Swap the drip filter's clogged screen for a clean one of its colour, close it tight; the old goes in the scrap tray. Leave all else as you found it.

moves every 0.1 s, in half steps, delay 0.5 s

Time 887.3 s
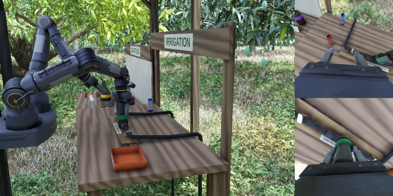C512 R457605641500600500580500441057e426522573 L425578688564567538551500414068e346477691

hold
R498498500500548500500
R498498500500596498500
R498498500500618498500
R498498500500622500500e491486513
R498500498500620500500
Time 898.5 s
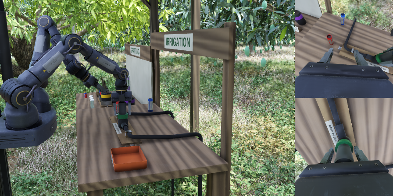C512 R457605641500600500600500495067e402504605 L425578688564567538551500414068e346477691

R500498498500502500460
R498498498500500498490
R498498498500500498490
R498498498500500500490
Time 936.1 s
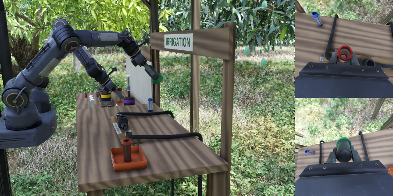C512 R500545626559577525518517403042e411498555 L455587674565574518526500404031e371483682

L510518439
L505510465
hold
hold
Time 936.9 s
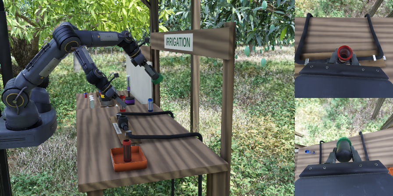C512 R501545626559577525518518403042e411498555 L462592642568573508512500401031e383488668

hold
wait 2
L498508500
L498516500
L498526502
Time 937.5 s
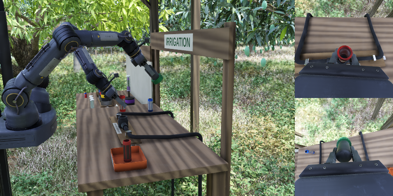C512 R500545626559577525518517403042e411498555 L462592642568573508512500401031e383489668

L498532502
L498532500
L498526500
L498522500
L498520500
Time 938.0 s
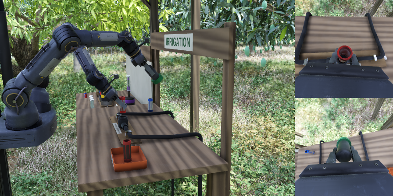C512 R500545626559577525518517403042e411498555 L462594642568573508512500401031e384489668

L500514500
L498506500
hold
L498500500
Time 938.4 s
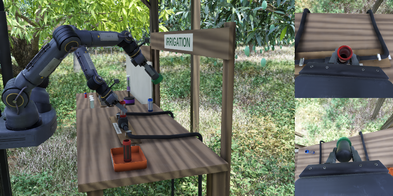C512 R500545626559577525518517403042e411498555 L462601642568573508512500401031e389493668

hold
hold
L498498500500502500537
hold
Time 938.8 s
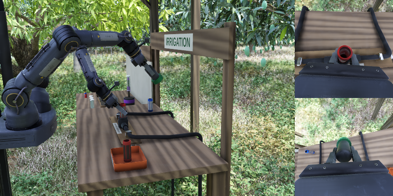C512 R500545626559577525518517403042e411498555 L462603642568573508512500401031e391495668

hold
hold
hold
hold
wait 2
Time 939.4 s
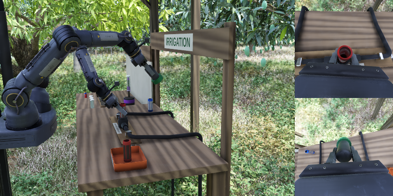C512 R500545626559577525518517403042e411498555 L462603642568573508511500401031e391495668

R494500501498500500500 L494496501
R486502503494498503500 L488488499
R473508509488494505500 L476474498
R459514516483488508500 L459458496
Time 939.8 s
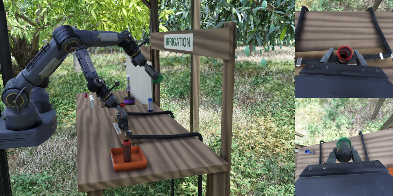C512 R500545626559577525518517403042e411498555 L462603642568573508511500401068e391495668

R448518521477484510500 L448448505500496500500
R440522522473482515500 L442444520500492498500
R434526524471480517500e509508529 L438448542502488498500
R434526524471478517500 L438456566502482498500
R434526524472478519500 L440464586502478498500
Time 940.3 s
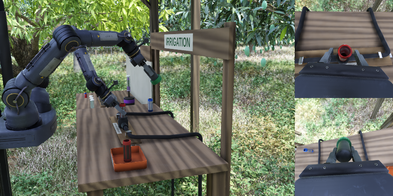C512 R498546627557579523520514403042e411498556 L460601642568573508511500401068e389493668

R436524522474478519500 L441468598502474498500
R434526524474476521500 L441468602502472496500
R434524522476476520500 L443470600501474494500
R434526524478476520500 L443470600503474494500
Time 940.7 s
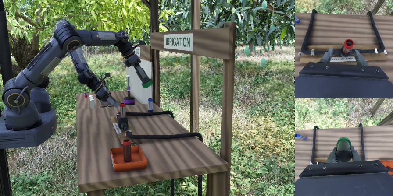C512 R487551632547587515531499405042e411498561 L449590646568572511516500401068e376484672

R436522522480478520500 L448474591504476496500
R438522520480478522500 L457476574502480496500
R447518517484482518500 L469482553502486496500
R465512511489486513500 L483490528502492498500
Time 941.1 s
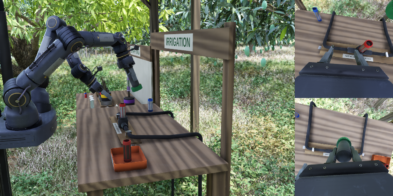C512 R474557637533594503548486413042e412499568 L437583665567571523533500405068e361478680

R478506506495492509500 L491496511
R490502501498496504500 L496498502500498500500
hold
R496498498500500500500
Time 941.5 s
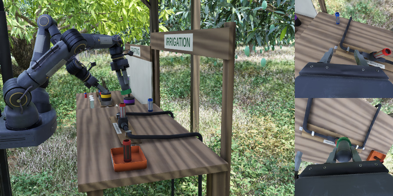C512 R460562642518598492564482425042e413502576 L426578684565568535548500412068e346476687

hold
hold
hold
hold
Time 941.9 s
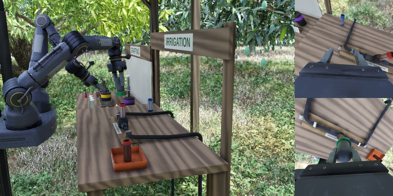C512 R455564644512599488570483431042e414504580 L424577688564567538551500414068e343476688

hold
R500498496 L500498496
hold
L498498496
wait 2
R498510498
R496524500
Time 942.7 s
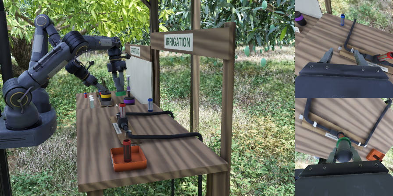C512 R455564644512599488570483431042e414504580 L424577688564567538551500414068e343476688

R496544500
R494552503
R496546500
R498532498
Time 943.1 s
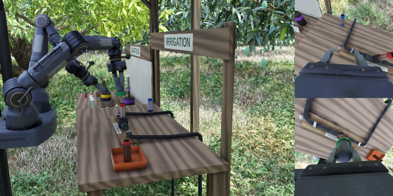C512 R455564643512599488570483431042e414504579 L424577688564567538551500414068e343476688

R500520496
R502512496
hold
hold
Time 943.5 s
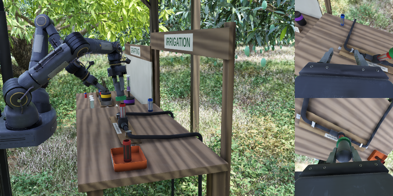C512 R455572644512599488570483431042e415506580 L424577688564567538551500414068e343476688

hold
R498498498
R500502498
R502506496
